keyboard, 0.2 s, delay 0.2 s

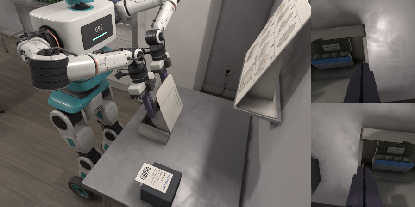R 17 592 640, 31 94 -12, 41 -2 91, 2. L 88 592 817, 30 95 -12, 35 1 94, 2. Base. Camera 741, 3 64 77, 100 -5 0

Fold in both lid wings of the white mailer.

R> a4 f7 w2 k2 l3 x2 L> a4 f7 w1 k1 e1 l4 x2
